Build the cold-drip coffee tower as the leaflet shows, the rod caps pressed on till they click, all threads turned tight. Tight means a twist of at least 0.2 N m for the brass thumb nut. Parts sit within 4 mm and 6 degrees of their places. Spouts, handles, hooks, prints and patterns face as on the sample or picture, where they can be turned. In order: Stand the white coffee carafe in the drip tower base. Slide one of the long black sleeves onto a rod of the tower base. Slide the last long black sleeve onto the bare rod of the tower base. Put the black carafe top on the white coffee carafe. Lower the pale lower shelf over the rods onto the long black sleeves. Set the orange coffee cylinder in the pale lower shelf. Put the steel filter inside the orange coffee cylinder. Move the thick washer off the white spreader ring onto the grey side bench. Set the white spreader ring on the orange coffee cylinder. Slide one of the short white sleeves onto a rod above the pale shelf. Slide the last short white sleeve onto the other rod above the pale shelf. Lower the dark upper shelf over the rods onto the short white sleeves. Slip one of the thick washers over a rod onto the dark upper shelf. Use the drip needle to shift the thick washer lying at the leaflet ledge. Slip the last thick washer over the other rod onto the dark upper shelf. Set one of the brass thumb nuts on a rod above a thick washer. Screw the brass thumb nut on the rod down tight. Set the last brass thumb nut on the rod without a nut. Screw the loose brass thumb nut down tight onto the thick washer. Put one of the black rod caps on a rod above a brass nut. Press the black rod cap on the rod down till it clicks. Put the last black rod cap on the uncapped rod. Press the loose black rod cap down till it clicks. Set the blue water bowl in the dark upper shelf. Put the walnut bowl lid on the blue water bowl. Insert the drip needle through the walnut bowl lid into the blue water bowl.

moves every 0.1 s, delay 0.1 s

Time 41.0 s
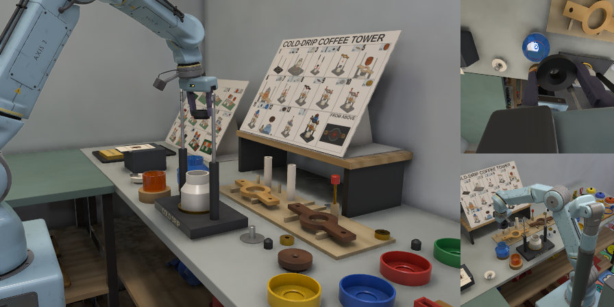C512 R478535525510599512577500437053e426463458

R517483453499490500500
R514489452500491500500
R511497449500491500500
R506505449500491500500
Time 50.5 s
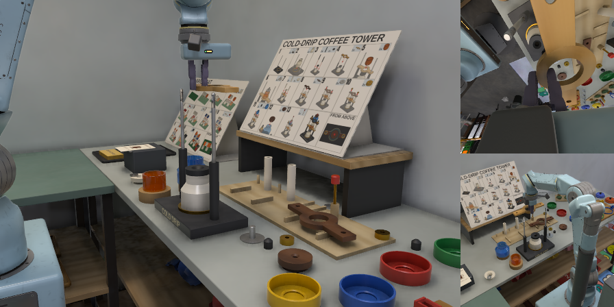C512 R480516479501600501595499531014e412454435

R485499486500499500500
R492503493
hold
hold
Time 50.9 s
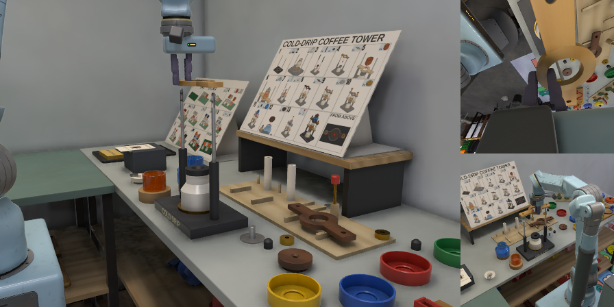C512 R473514472501600501594499533014e402451433

hold
hold
R500503500500497500500
R500506500500495501500
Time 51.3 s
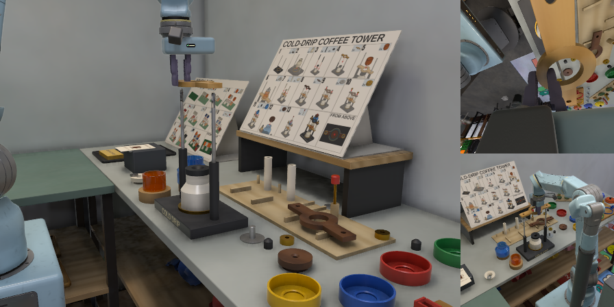C512 R473515472501600501594499535014e402451433

R500507500
R501506500
R500508500
R500511500
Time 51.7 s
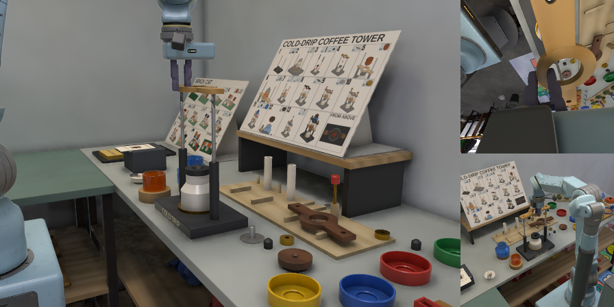C512 R473518472500600501593500537014e404452433

R500512500
R500513500
R500511500500500499500
R500508501
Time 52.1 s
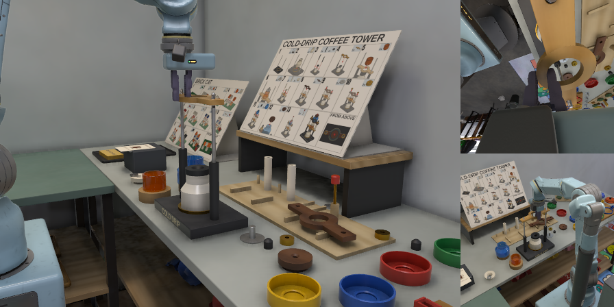C512 R473524472500600501593500537014e405452433

R499504500
hold
R500500499
R501501499
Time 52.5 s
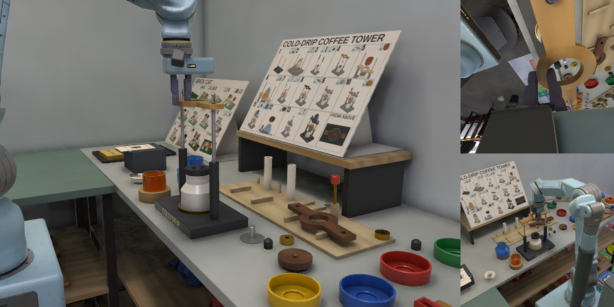C512 R473525472500600501593499537014e405452433

R501502500
R500503500
hold
hold
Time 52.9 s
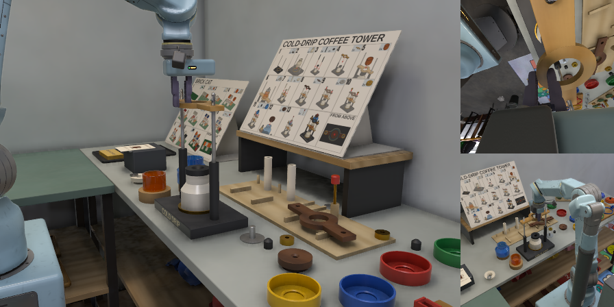C512 R473526472500600501593499537014e405452433

R500500500
hold
R500501500
R500503500
R500508500
R500515500
R500523500
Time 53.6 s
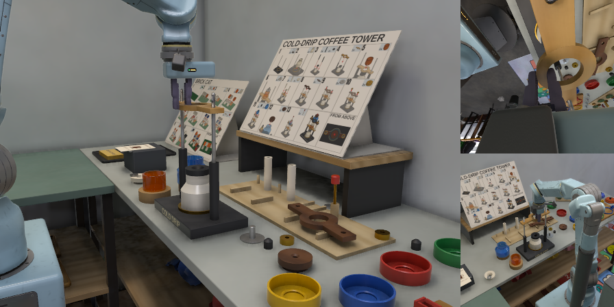C512 R473528472500600501593499537014e406452433

R500530500
R500534500
R500532500
R500529500
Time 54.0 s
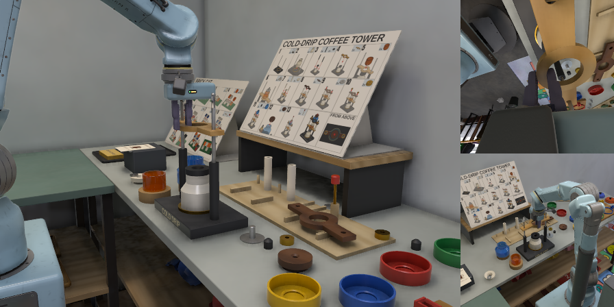C512 R473540472500600501593500537014e411453434

R500523500
R500518500
R500512500
R500507500
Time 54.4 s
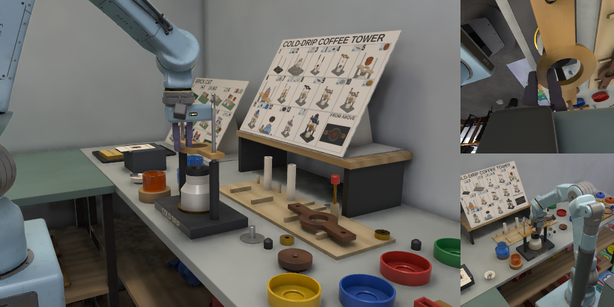C512 R473551472500600501593499537014e417455435

hold
hold
hold
R500500501500500500522
hold
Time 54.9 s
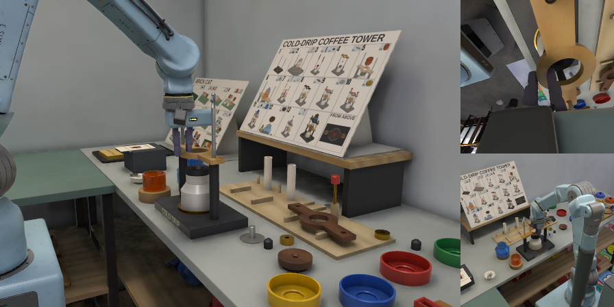C512 R473552472500600501593499537014e417455435

R500500500
hold
hold
hold
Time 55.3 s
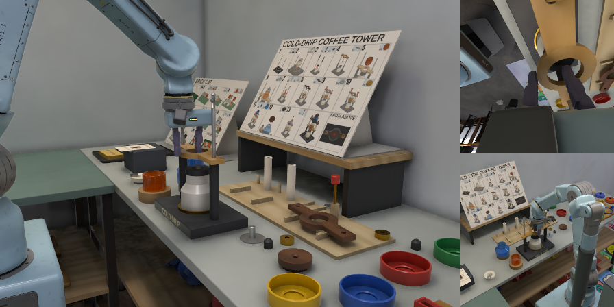C512 R473552472500600501593499537036e417455435

hold
R499500500
hold
R499500500
R499497499
R499492499
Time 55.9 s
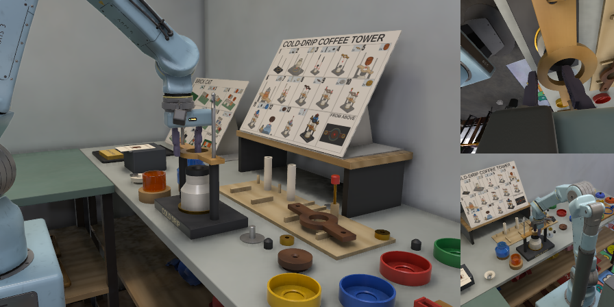C512 R473552472500600501593499537036e417455435

R496487499
R492485498
R482487498500499500500
R469490498500498500500
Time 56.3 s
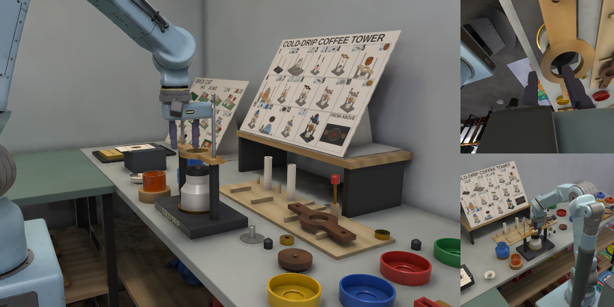C512 R470547471501600501593499537036e410453434

R460496504500496500500
R458503514500494500500
R462511525500493501500
R469515533499493501500
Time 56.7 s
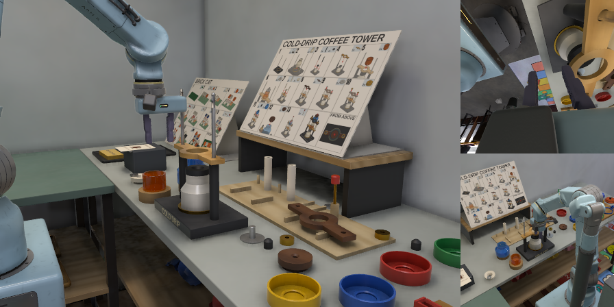C512 R456546473501600501591499542036e399451434

R478518539499493501500
R486518544500493500500
R492517543501493500500
R496516540501494500500e533511518
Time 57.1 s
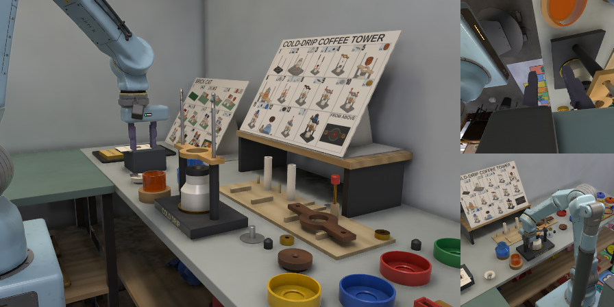C512 R445553490500600500586500552036e406452439

R499512531500495500500
R501507521500497500500
R500502511
R500500504
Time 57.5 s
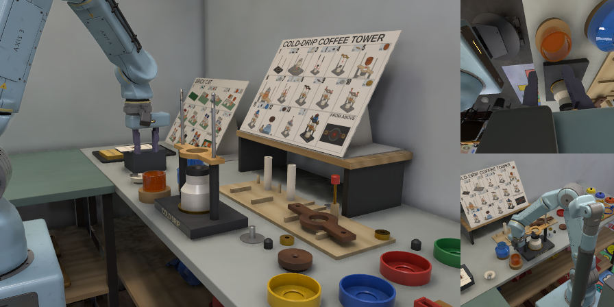C512 R444558503500600500581500558036e417456446

hold
hold
R500502500500499500530
R500504500
R501507500
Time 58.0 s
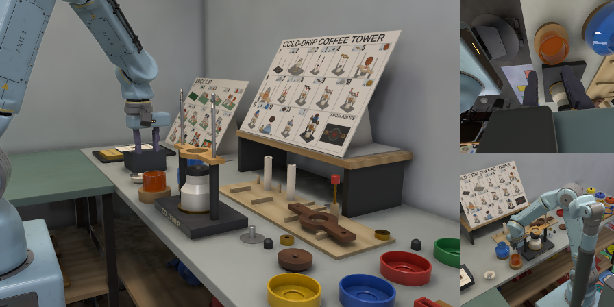C512 R444559504500600500581500558037e418457447

R501510500
R500514500
R500517499
R501521499
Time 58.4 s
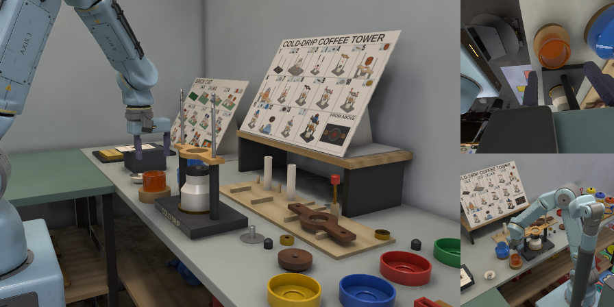C512 R444564504500600500581500559066e421459449

R500525500
R500524501
R500521500
R501515501
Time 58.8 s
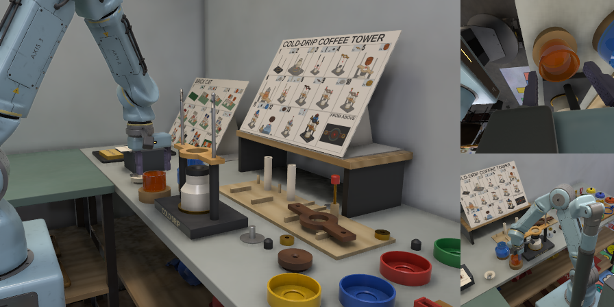C512 R445574504500600500581500559066e427462454

R503509502
R502505502
hold
hold
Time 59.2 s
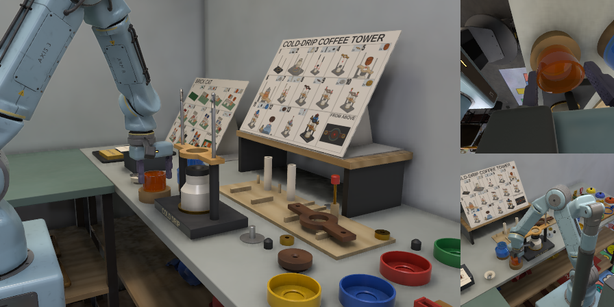C512 R445578505500600500581500559066e429464456

hold
R500499500500500500487
hold
hold
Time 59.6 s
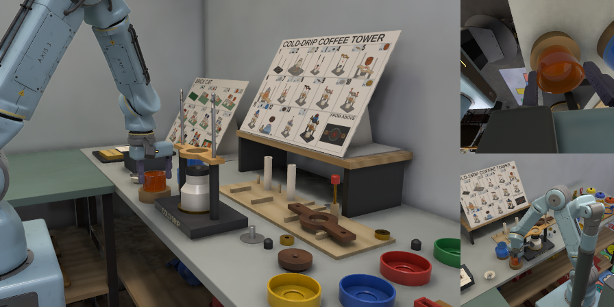C512 R445578505500600500581500559062e429464456

hold
hold
R500500500500500500492
R500497500
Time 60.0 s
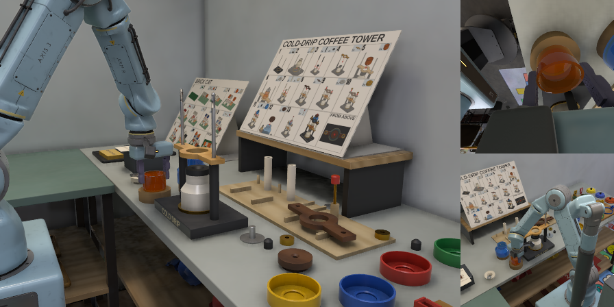C512 R445577505500600500581500559058e429464456

R500491499
R500481499
R500469498
R500460490
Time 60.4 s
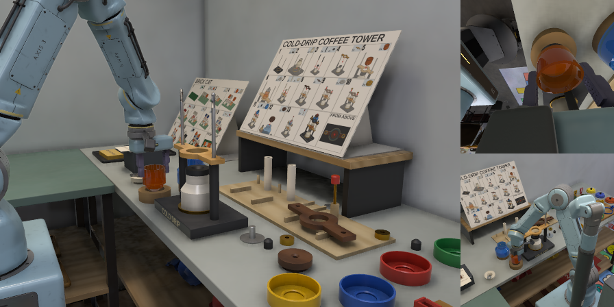C512 R445570504500600500581500559058e424460451

R499457479
R500460469
R502466462
R505470458
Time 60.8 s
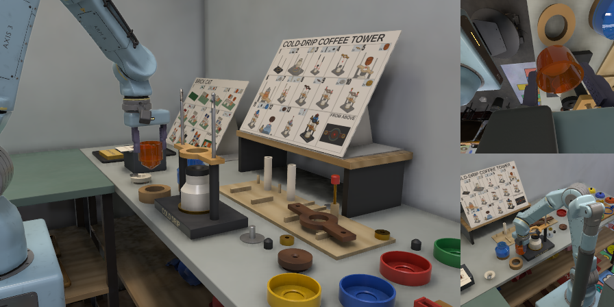C512 R445554494500600500581500559058e412454441

R508471456
R514470459
R522470465
R532474475
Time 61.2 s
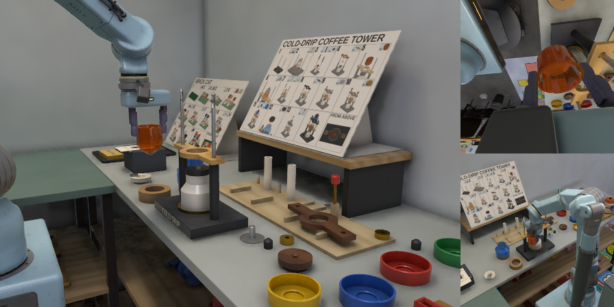C512 R451539475500600501581499559058e393450433

R542478484
R545488494
R545498499
R536505501
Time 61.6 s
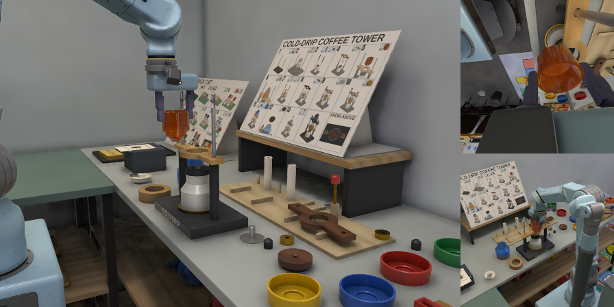C512 R467533471500600500581500559058e400451433

R523507500
R512505500
R505503500
hold
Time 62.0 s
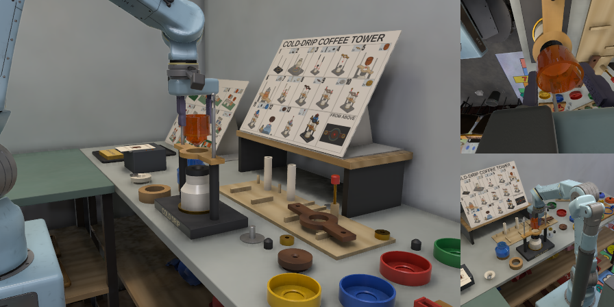C512 R476536471500600500581500559058e412453433

hold
R499502500
R499505500
R500507500
R500508500
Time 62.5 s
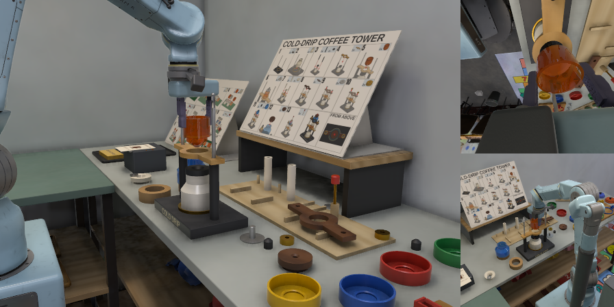C512 R476537471500600500581500559058e413454433

R500511500
R500512500
R500511500
R500509500
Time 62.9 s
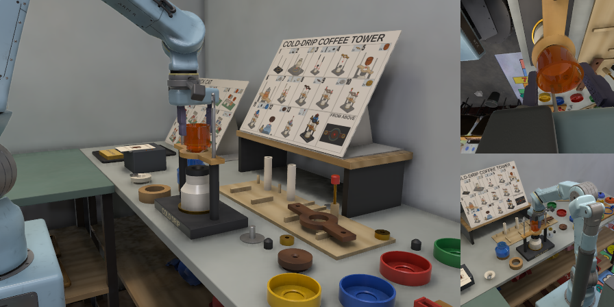C512 R476542471500600500581500559058e415454433

R500507500
R500504500
R500502500
hold
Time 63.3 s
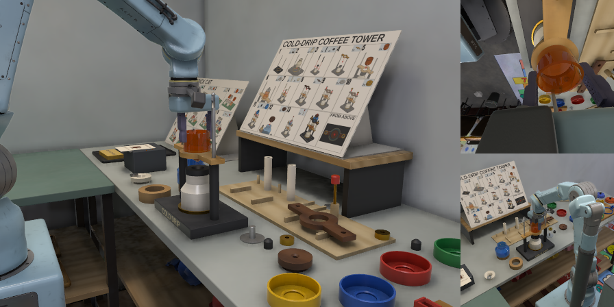C512 R476545471500600500581500559058e416455433

hold
R500500500500500500510
R500500500500500500505
hold
hold
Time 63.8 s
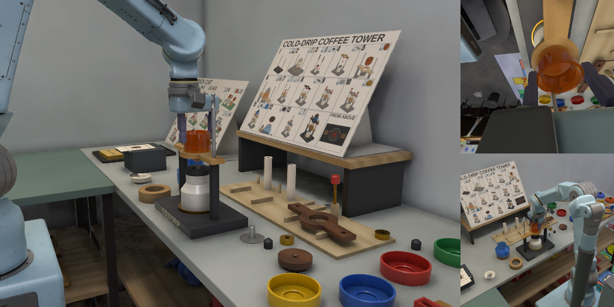C512 R476545471500600500581500559064e416455433

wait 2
R499500499
hold
R499497499
R499491499
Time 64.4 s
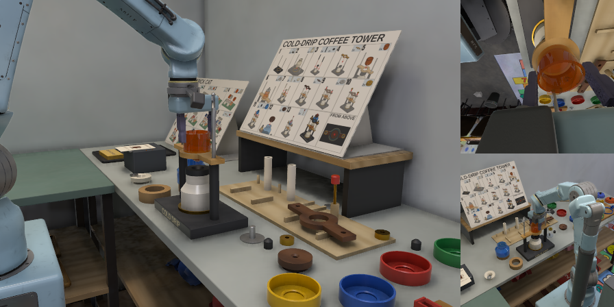C512 R476545471500600500581500559064e416455433

R501482500
R505475501
R515473501
R531474502
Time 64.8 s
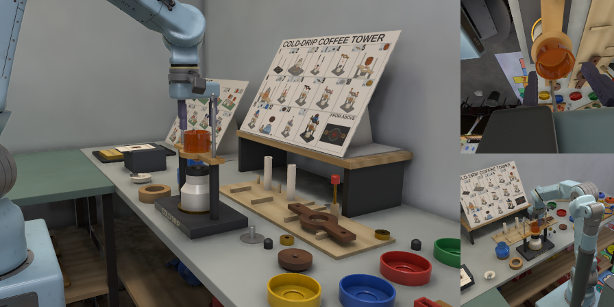C512 R479534471500600500581500559064e413454433

R544482499
R550495493
R549509486
R543522479
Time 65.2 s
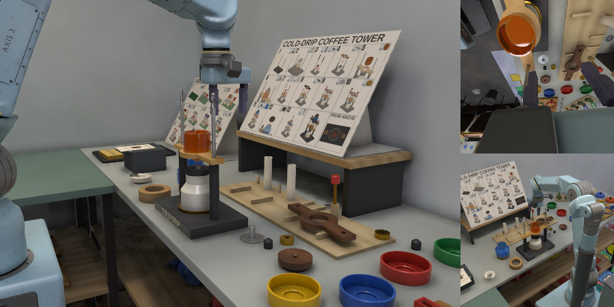C512 R496530469500600500581500559064e424458433

R532532474
R524539472
R516543470
R510545470
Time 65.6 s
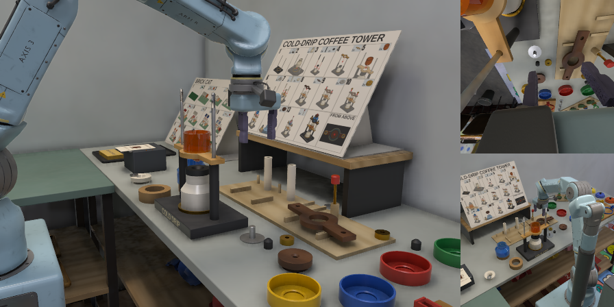C512 R510545458500600500581500559064e438464430

R504545471
R499542476
R496532483
R496523489
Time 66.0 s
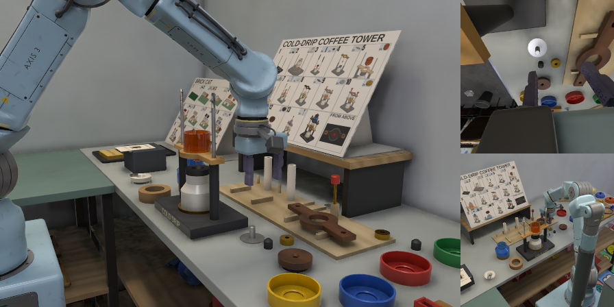C512 R511563447500600500581500559064e445469425

R498512495
R499505498
hold
hold
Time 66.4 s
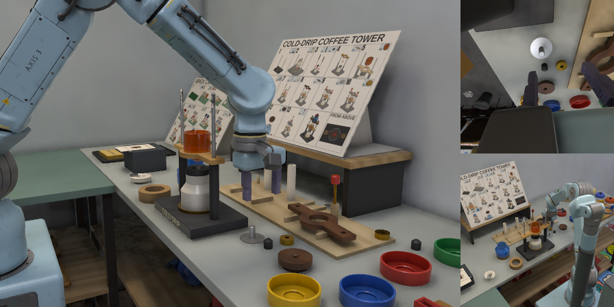C512 R510568444500600500581500559064e447470423

hold
R500506501500501499460
R500515501500501499460
R500525500500500500460
R500531500500500500464
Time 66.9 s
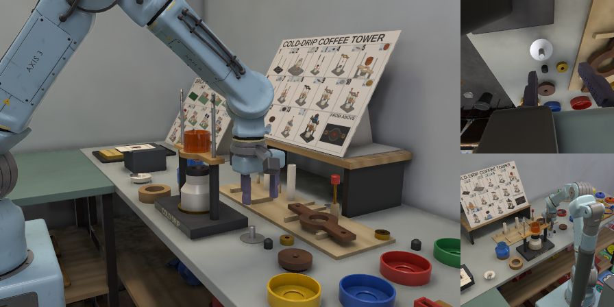C512 R510571445501600500582499558054e448471424

R500530500
R500525500
R502516501
R502510502
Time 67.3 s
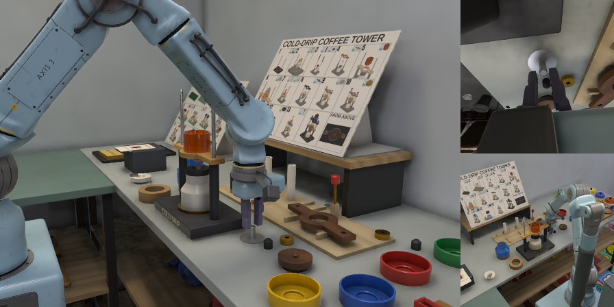C512 R510584444501600500582499558018e455477424

R502504502
hold
R500500500
hold
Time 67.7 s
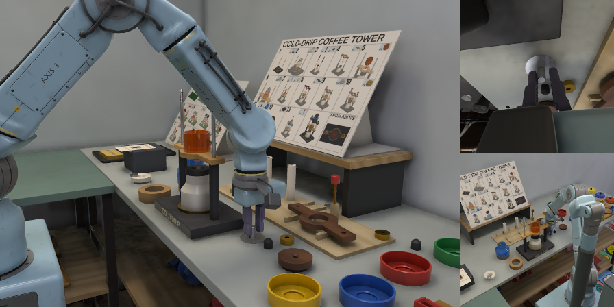C512 R511586445501600500582499558018e457478425

R500500500501500500490
hold
hold
hold
hold
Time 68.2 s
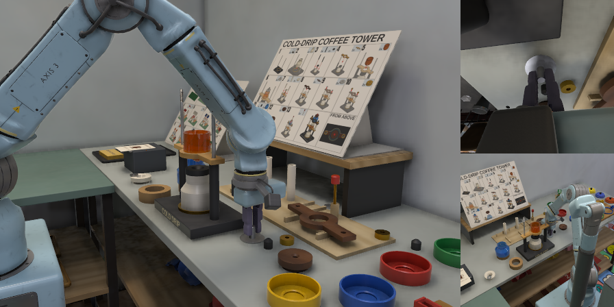C512 R511586445501600501582499558011e457478424

R500500500500500500496
R500499500
R500494500
R501485500
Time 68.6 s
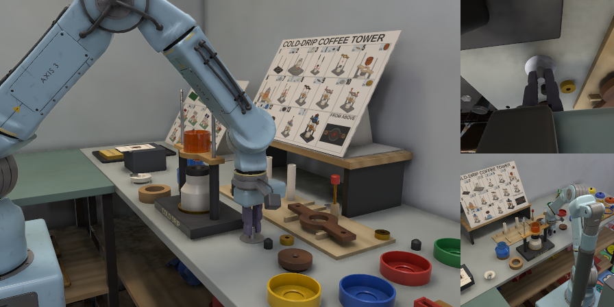C512 R511586445501600501581499558011e457478424

R504472503500503500500
R508461508500507500500
R508454512499511501500
R507449515500515501500
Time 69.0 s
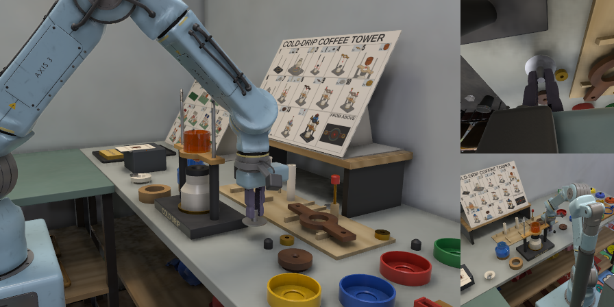C512 R513573447501600501585499552011e450473426

R503448519500518500500
R499450521500518500500
R492451525500518500500
R485455526500517500500
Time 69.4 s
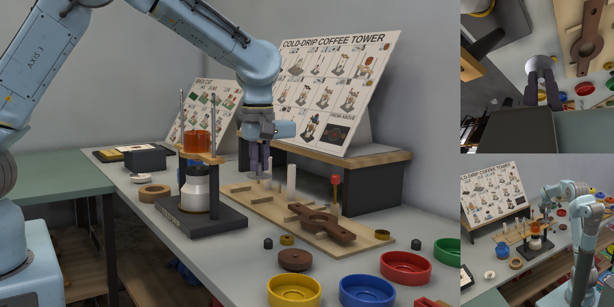C512 R514550456501600501596499528011e441466432

R476460529500517500500
R469467529500517501500
R462475529500518501500
R457484526500517500500
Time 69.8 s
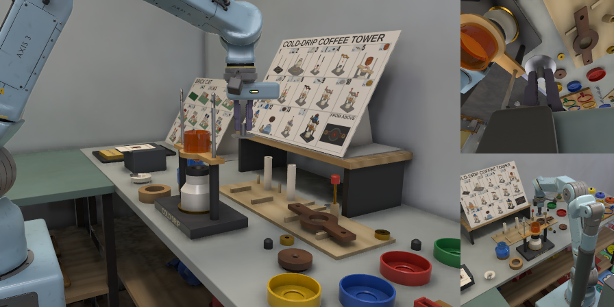C512 R502534468501600501600499503011e429460437

R455493522500516500500
R459500515500514500500
R470505507500511501500
R482506500500507501500
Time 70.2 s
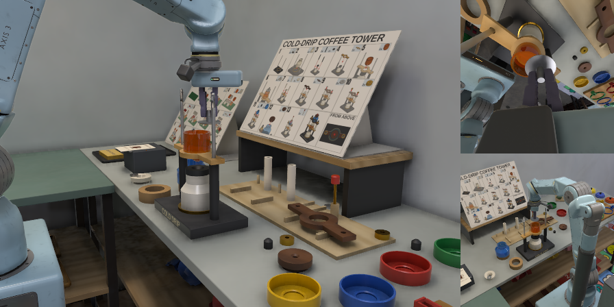C512 R484532476501600501598499479011e416455438

R493505498
hold
hold
hold
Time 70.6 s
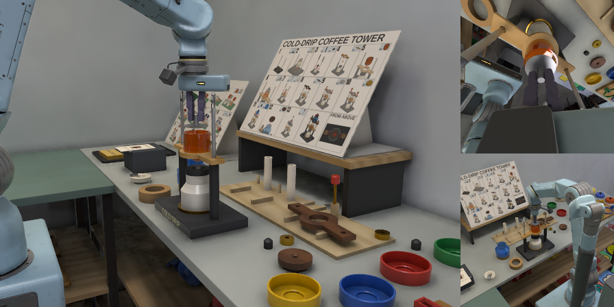C512 R481534476500600501597500475011e415455437

R501503499500500499500
R501506499
R500508499
R500509500
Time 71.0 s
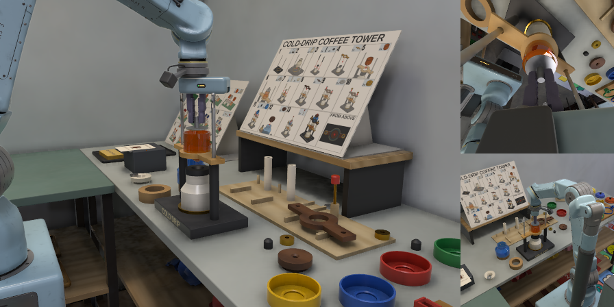C512 R481536476501600501597499475011e415455437

R500510500
R500512500
R500514500
R500514500
